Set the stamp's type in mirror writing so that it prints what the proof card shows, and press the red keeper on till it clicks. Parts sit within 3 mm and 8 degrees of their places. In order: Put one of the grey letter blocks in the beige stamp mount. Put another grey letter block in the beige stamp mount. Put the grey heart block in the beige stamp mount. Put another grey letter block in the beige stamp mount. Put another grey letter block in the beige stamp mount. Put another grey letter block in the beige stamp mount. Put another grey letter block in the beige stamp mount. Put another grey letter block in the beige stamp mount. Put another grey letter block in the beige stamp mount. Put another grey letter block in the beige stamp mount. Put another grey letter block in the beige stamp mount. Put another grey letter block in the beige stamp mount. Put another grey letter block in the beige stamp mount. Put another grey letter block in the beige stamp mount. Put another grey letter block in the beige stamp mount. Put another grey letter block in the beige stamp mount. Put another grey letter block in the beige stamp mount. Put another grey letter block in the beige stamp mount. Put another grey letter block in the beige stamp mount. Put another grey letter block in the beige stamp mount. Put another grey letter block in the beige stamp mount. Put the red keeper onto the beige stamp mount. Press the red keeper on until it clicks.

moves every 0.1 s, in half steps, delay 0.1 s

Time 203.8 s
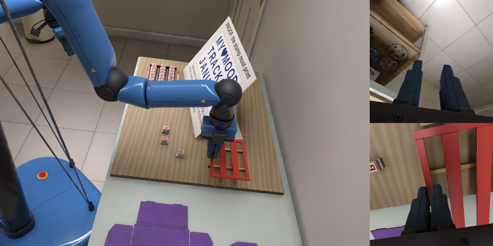C542 R541690424500600496600500496008e463645440 L408689547522597514447500585028e323643506

R384500530498494500500
R398498559498488498500
R426498587500486498500
R453498609502486498500
R476502621504488500500
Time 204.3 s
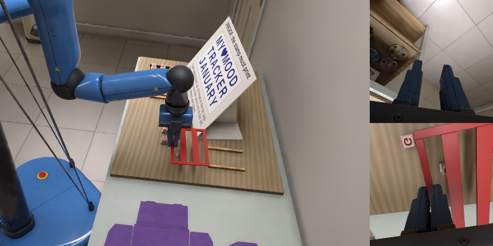C542 R512689435502600494600498504008e434650446 L407689547522597514447500584028e323643506

R490506624506492500500
R494506626508496501500
R490502626508498501500
R482500625506500500500
R476498625504504500500
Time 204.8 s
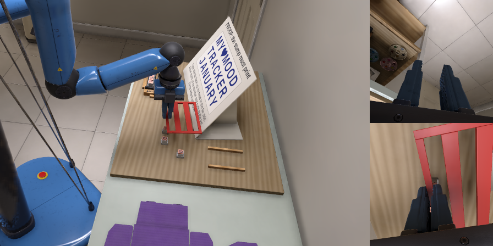C542 R507690468502600497599498510008e432650446 L408689547522597514447500585028e323643506

R472498624504506500500
R470500624504506500500
R466500624504508500500
R464500622504510500500
R462500622502510500500
